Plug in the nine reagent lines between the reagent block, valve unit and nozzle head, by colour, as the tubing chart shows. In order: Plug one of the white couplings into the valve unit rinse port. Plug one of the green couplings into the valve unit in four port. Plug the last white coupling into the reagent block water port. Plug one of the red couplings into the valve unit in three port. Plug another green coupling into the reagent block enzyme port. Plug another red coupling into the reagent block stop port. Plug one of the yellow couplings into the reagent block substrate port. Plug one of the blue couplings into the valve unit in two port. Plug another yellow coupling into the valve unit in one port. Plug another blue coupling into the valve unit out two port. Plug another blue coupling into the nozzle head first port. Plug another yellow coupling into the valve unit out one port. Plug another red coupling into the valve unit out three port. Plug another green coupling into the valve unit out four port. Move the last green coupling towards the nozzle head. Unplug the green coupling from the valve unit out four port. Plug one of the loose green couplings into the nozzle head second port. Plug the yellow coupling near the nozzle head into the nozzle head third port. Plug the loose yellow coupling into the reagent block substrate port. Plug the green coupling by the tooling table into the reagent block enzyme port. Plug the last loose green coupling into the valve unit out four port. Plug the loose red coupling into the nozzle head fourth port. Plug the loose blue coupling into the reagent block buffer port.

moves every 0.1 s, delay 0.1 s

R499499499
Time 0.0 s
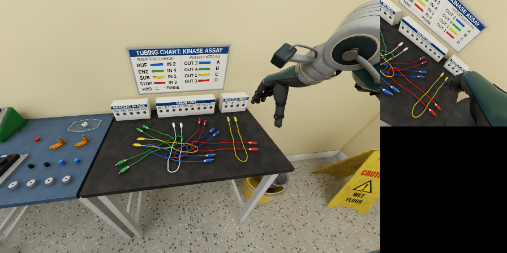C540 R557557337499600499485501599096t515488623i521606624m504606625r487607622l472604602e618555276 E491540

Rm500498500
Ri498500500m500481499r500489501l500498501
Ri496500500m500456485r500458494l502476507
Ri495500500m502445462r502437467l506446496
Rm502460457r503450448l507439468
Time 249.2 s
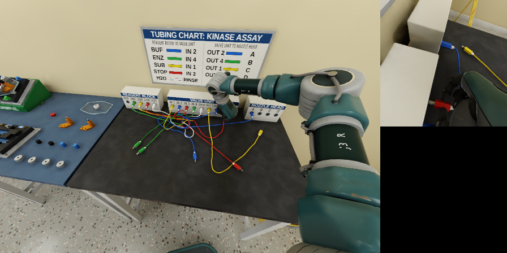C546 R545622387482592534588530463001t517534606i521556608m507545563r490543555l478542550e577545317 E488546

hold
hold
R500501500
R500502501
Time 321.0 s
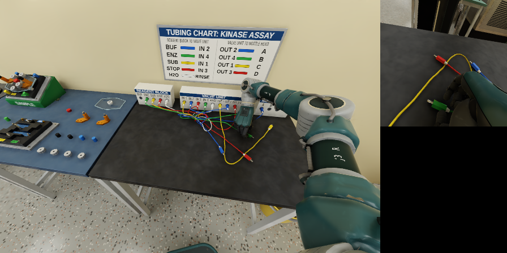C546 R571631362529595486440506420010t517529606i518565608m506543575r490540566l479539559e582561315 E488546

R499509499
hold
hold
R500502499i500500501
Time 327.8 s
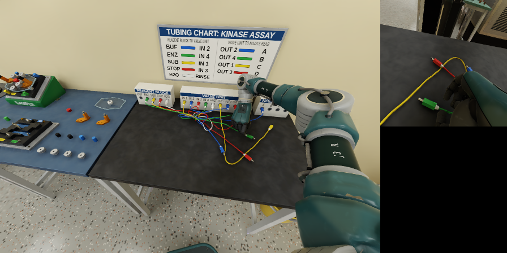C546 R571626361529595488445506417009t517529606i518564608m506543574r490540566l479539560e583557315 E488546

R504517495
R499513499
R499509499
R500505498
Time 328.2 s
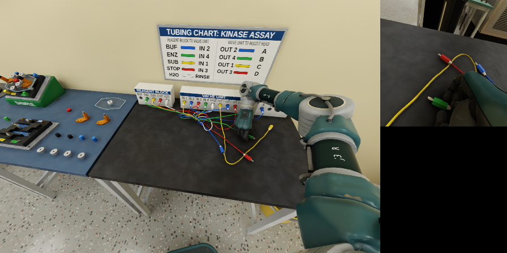C546 R572632360529595488445506417009t517529606i518564608m506543574r490540566l479539560e583560315 E488546

hold
hold
Rt500504500i500496501
hold
R500502499t500504500i500496501
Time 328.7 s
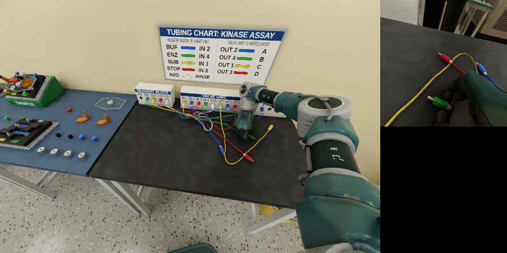C546 R572633361528595488445506417006t517531606i518562607m506543574r490540566l479539560e583560315 E488546

Rt500503500i500496501
Rt500501498i500497499l500500499
Rt502509494i502490495m500500498r500500497l500500498
Rt502517490i503484490m500500497l500500497
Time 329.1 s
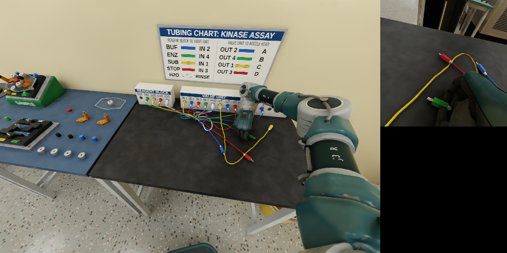C546 R572633361528595488445506417003t517533606i518559607m506543574r490540566l479539559e583560315 E488546

Rt502519489i503484490m500500497r500500497
Rt502519490i503483491m500500497r500500497l501501497
Rm500500497r500500497
Rt503519489m500500497r500500497l501501498
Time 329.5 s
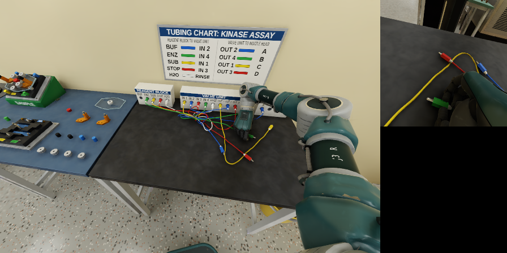C546 R572633361529595488445506417000t517535605i519557606m507543570r490540562l479540556e583560315 E488546

Ri503483490m500500497r500500497l500500498
hold
Rm500500497r500501497l500500498
hold
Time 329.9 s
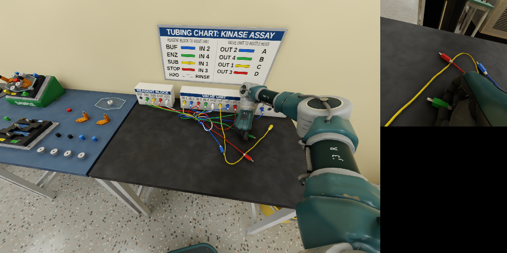C546 R572633361529595488445506417000t518535605i519557606m507544566r491540558l479540553e583560315 E488546

hold
R500494498m500501498r499501499l500501499
R500486498500499499500
R503474498501493499500t503517490i503484491r499501499l500501499
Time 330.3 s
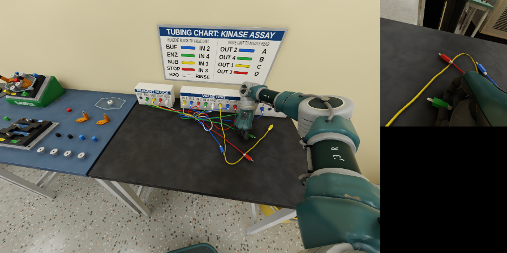C546 R572630360529595488446506416001t518535606i519557607m507544563r490541557l478541552e584559314 E488546

R507467498502486498500t502513493i502488494m500501498r500501499l500501499
R515467498503474497500t501508495i501492496r500501498
R522472498503464496500t501508496r500501499
R526477498504460495500r500501500
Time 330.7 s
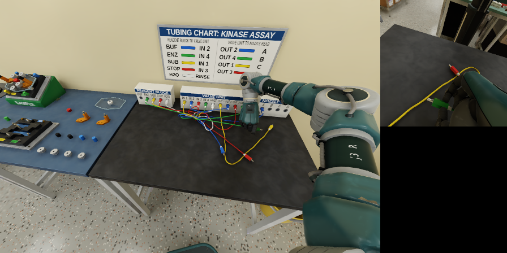C546 R578618361534594504479511403002t517535606i518558607m507545561r490542555l478542551e589550311 E488546

R528481497505459496500t503511495i502490495m500500501
R530486497505459497500t503513493i502489494e528485474
R527490497506459498500t502513493i502489495
R524493499506459499500t501513493i502489494
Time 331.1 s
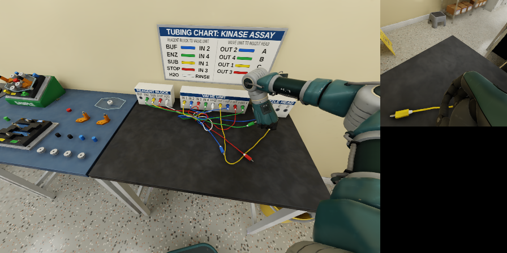C546 R590611362527591531538519410000t518541604i520552604m507545562r490543556l478542551e601544301 E488546

R519496499505466500500t499499503i499499503m500498512r500497510l501497509
R509499499503483500500t499502502
R501500499t500499501i500501502
R498500500500500499500t502510495i502492495m500501501r500500501l500500501
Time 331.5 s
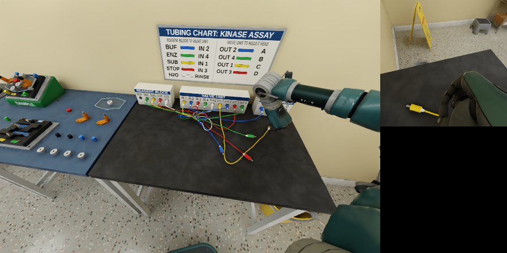C546 R594611362516589542564523426000t517540607i519552608m507543573r490540565l479539559e608545292 E488546

R499499499t502510494i502491494m500500497r500500497l501500497
Rt501505498i501496498
R499499498t500501499i500499500
R490498499499506500500t500499499i500502500
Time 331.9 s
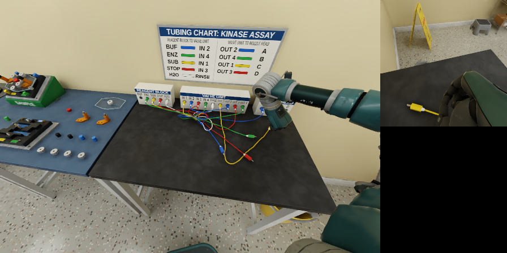C546 R595611362516589542564523426000t518541606i519551607m507543571r490540562l479539556e608545292 E488546

R478497500497515500500t500493501i499507500m500500501r500500502l500500501
R463500502494526500500t500490500i499512500m499500502r500501503l500500502
R452505502492535500500t500489502i498512501r500501503
R447513501492539501500t500494501m500500502r500500502l500500502
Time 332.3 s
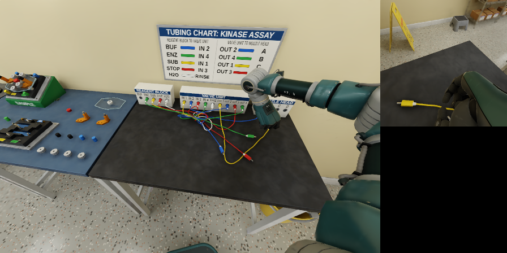C546 R581611363529592527534516407007t517531607i518563608m506543572r490540565l479539558e595545306 E488546

R448520501492539503500t500498500m500501502
R458522500494533503500
R470520499496524503500
R484512498498513502500i500499500
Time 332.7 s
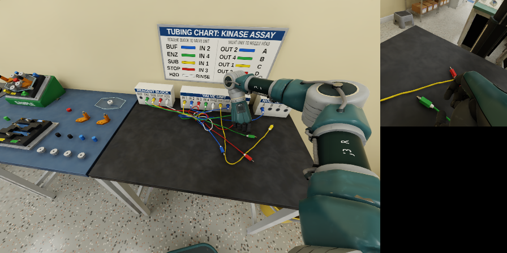C546 R564620362533594502487507401011t517529607i517566608m506544574r490540566l479539559e580552316 E488546

R494504499
R498500499501501501500
hold
R500500499
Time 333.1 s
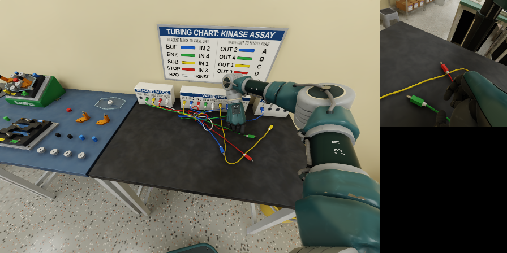C546 R562621362532595501482507402010t518529607i517566608m506544574r490540566l479539559e579553317 E488546

R507502498
R516506496
R524511494500501500500
R526515493
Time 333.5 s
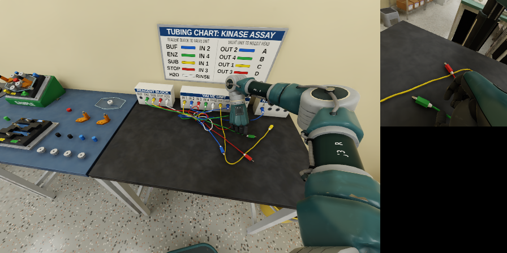C546 R568624361531595501482507402010t517529607i517566608m506544574r490540566l479539559e583554315 E488546

R519517495e506505497
R508517497
R501514498500500500500
R499511498
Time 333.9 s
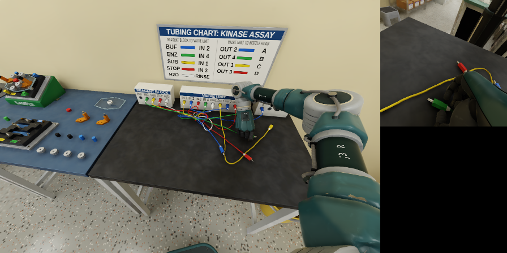C546 R573631360531595500482506402010t517529607i517566608m506544574r490540566l479539559e584557314 E488546

R499506499
hold
hold
Rt500504500i500497501
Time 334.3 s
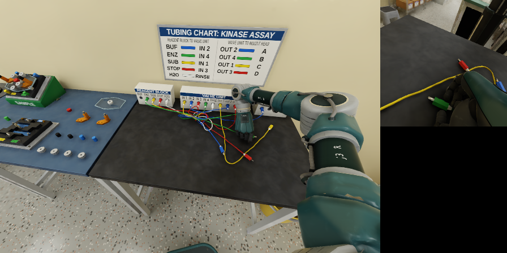C546 R573632360531595500481506402010t517529607i518565607m506544574r490540566l479539559e584558315 E488546

Rt500505500i500496501
hold
Ri500496501
Ri500496501
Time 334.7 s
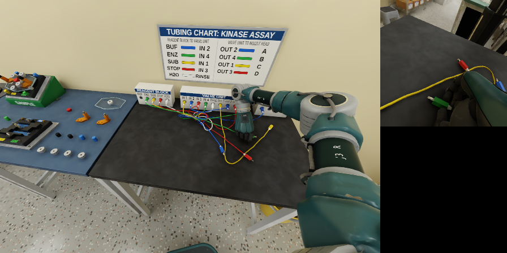C546 R573632360531595500481506402004t518534607i518561607m506544574r490540566l479539559e584558315 E488546

Rt500498499i500499500
Rt501507495i502493496m500500498r500501498l500500499
Rt502515491i503486492m500500497r500500497l500500497
Rt502519489i503484490m500500497l501500497
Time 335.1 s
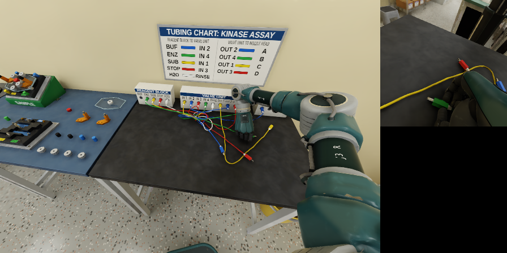C546 R573633360531595500481506402001t518535605i520558606m506544572r490540564l479539558e583558315 E488546

R499501498i502485491m500500497r500500497
Rt502519490i502483491m500500497r500500497l501501498
Rm500500497r500500497l500500498
Rm500500497r500500497l500500498
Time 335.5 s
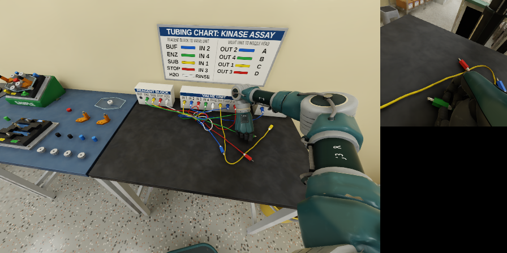C546 R573633360531595500481506402000t518535605i519558606m506544568r490540561l479540555e584558315 E488546

Rt503519489m500500497r500500497l500500498
hold
Rm500500497r500501498l500501498
hold
hold
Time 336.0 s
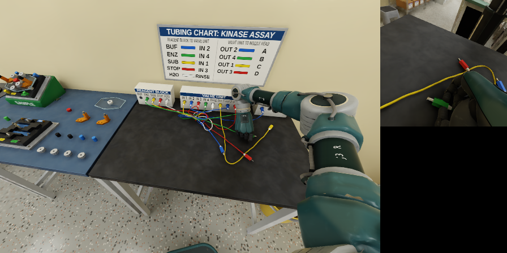C546 R573633360531595500481507402000t518535605i519558606m506544564r491541558l479540552e584558315 E488546

R499494499m500501499r499501499l500501499
R500485499500499500500
R504474498501493499500t503517489i503484490m500501499r499501499l500501499
R510466496503485498500t502513492i502488493m500501499r500501499l500501499
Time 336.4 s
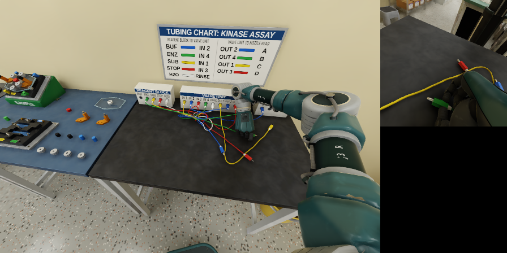C546 R573629360531595501483506402001t518535606i519558607m506545563r490541557l478541551e585554313 E488546

R520466494505474497500t501508495i501492496m500501498r500501498
R528470493506464497500t501508496i501493497m500500499r500501499
R532476493507459497500t502511494i502491495r500501500
R534481493507458498500t503514493i502490494m500499501
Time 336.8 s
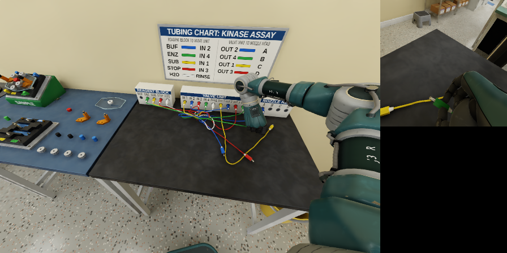C546 R582615359529593522526514404003t517534607i518558607m506546561r490543555l478542550e599546303 E488546

R536488493507458499500t503517490i502488493e541496454
R532493494508457501500t501512493i502489494
R529498495508458502500t501514492i502487493
R523502496506467502500t498498503i497500504m500499512r500497510l501497509
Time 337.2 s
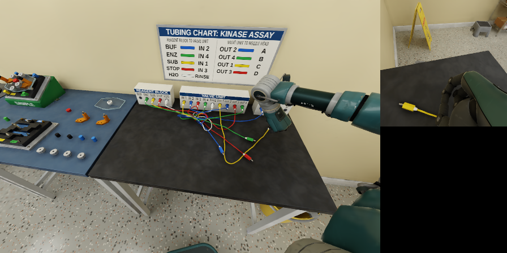C546 R595611358507589545576524440000t519542604i521552605m506545562r490543556l478542550e615548282 E488546

R511502498503483501500t499501503i499499503
R501500500t500502499i500499500
Rt502512493i502489493m500501500r500501500l500501500
Rt502513492m500500497r500500497l501500497
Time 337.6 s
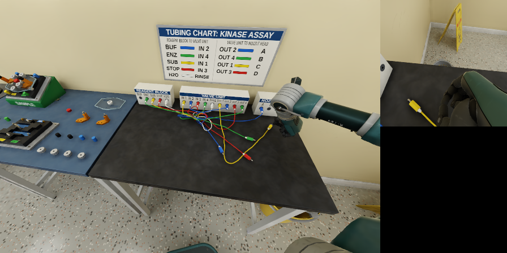C546 R599612358495587548587528459000t517541606i519552607m506544574r490540565l479539559e619551275 E488546

Rt501507497i501494497m500500497r500500497l501500497
Rt500503498i500498499m500500497r500500498l500500498
R493496500499506499500t500500499i500501500m500500499
R484493501498515499500t500493501i499507500m500500502r500500502l500500501
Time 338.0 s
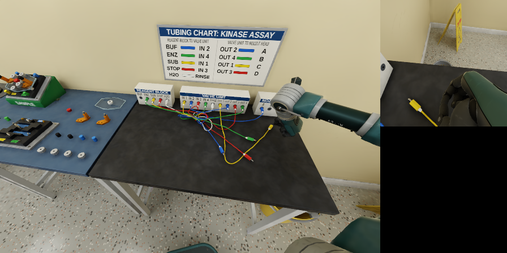C546 R599612358496587548587527458000t517541606i520552607m506544570r490540562l479540556e618550277 E488546

R474492502496526498500t500488501i499512501m500500504r500501503l500499503
R467493503495536498500t500488502i498512501m500500504r500501503
R462496504494541499500r500500502l500500502
R460501504493543500500t500498499e455493550
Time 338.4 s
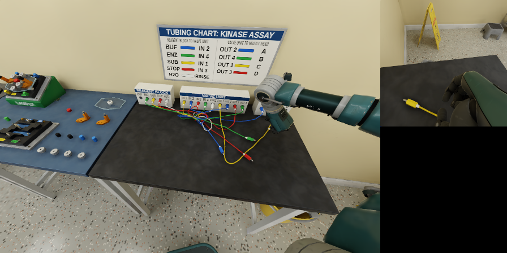C546 R589609359517590540562522425009t517530607i518564608m506544574r490541565l479539558e605545296 E488546

R460506503493543501500i500500499r500499501l500500501
R460511503493543501500t500501499
R462517503493542503500i500499500
R465521504495540504500
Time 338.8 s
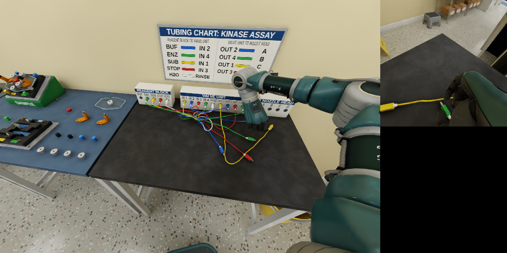C546 R573613360534593514505513401010t517529606i518565607m506544574r490540566l478539559e587548312 E488546

R472520503497533504500
R479517501498524503500
R488510500499514502500
R495504499
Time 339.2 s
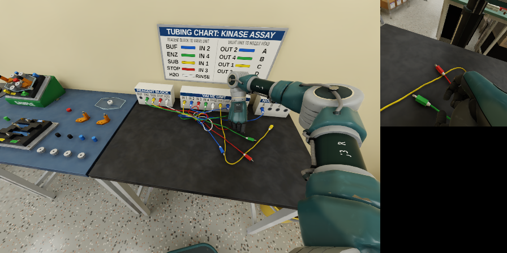C546 R562621361531595494462506408010t517529606i518565608m506544574r490540566l478539560e581554316 E488546

R499500499
hold
hold
R506502496
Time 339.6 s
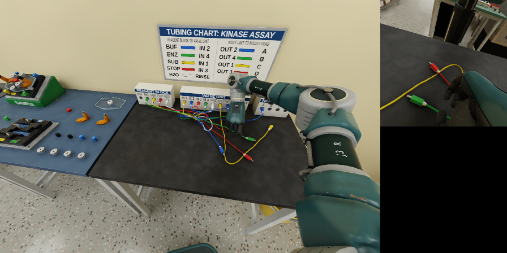C546 R561621361531595493460506409010t517529606i518565608m506544574r490540566l478539560e581555316 E488546

R515506492
R522511488
R525514487
R518516490
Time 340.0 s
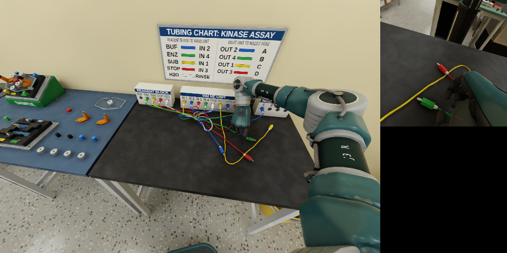C546 R570626357531595493460506408010t517529606i518565608m506544574r490540566l478539560e587556313 E488546

R507517495
R500515498
R498511499
R499506499
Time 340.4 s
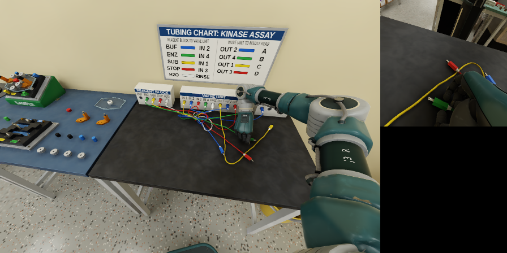C546 R572632356531595493460506408010t517529606i518565608m506544574r490540566l478539560e587559312 E488546

hold
hold
Ri499500501
Rt500504500i500496501
R500502499
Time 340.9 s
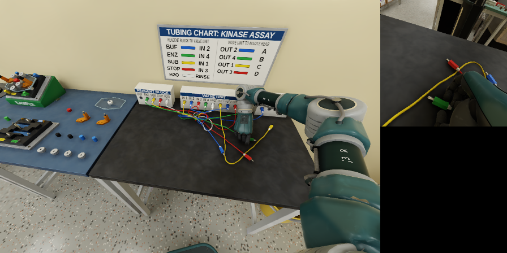C546 R572632356531595493460506408008t517530607i518563607m506544574r490540566l478539560e587559313 E488546

Rt500504500i500496501
Rt500503500i500496501
Rt500499499i500499500
Rt501507495i501492496m500500498r500500498l501501499
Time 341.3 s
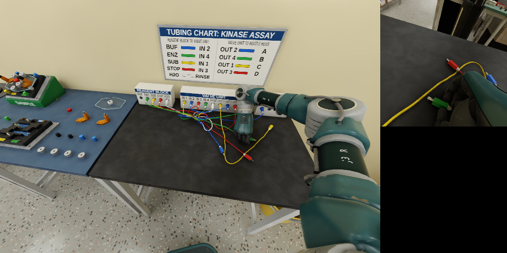C546 R572632356531595493460506408004t517533607i518560607m506544574r490540566l478539560e587559313 E488546

Rt502515491i503486491m500500497r500500497l501500497
Rt503519489i504483490m500500497l501500497
Rm500500497r500500497l501500497
Rt502518490i503483491m500500497r500500497
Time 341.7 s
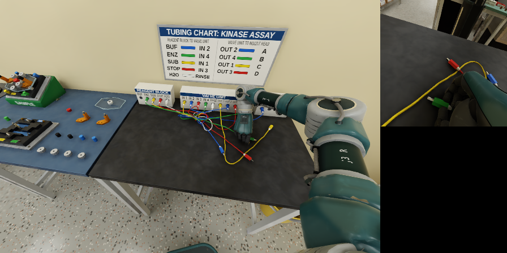C546 R572633356531595493460506408001t518535605i519558606m506544571r490540563l479539556e587559313 E488546

Rm500500497r500500497l500500498
Rm500500497r500500497l500500498
Rt502518489i503482489m500500497l500500498
Rm500500497r500501497l500501498
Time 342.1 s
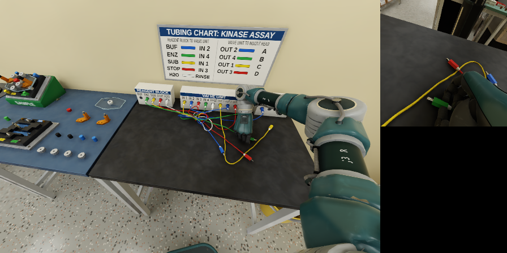C546 R572633356531595493460506408000t518535605i519558606m506544567r491540559l479539554e587559313 E488546

hold
Rm500501498l500501498
Rm500501498r499501499
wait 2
R500496498r500502499l500501500
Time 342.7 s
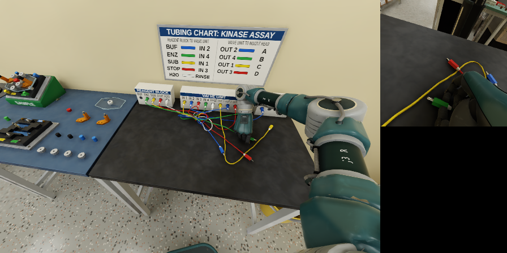C546 R572633356531595494460507408001t518535605i519558606m506545563r490541557l479541551e587559313 E488546

R500489498
R502479499501496500500t502516491i503484491l500501499
R505470499501490499500t501511494i502488494m500501499r500501499l500501499
R513467498502479497500t501507496i502492496m500501498e507479495
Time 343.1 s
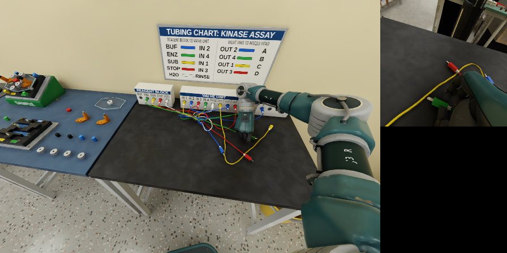C546 R572627356531595495464507407001t518535606i519558607m506545563r490543556l478542551e589555311 E488546

R521470499504468496500i501492495m500500499
R526475499505462496500
R529479498506461496500t502509495i501491494m500500501
R531484498506460497500t502512494i502489493m500500501
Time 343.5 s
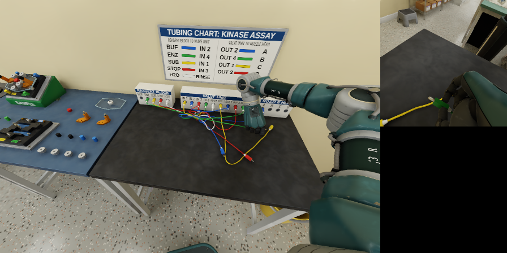C546 R581615357533593517511514402002t517534606i518558607m506545562r490543555l478542550e598547304 E488546

R531488498506459499500t503515491i503488492
R532493499506460499500t503518489i503486491
R528496500507460501500t502514492i503488494l500499501
R525501501507460501500t499495503i499504504m500499503r500499503l501499503
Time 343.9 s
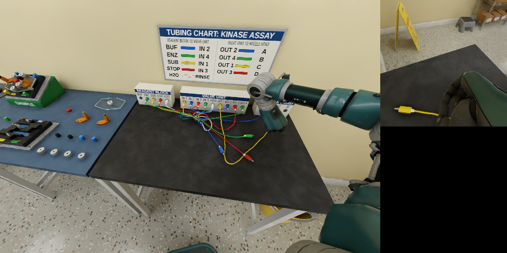C546 R593611359516590541564522426000t518541603i520552604m507545562r490543555l478542550e611548288 E488546

R517502500505471501500t499499503i499500504m500498512r500497511l501497509
R507501499502487500500t499502502i499499503
Ri500498501
R498500500500500500500t500502499i500498499
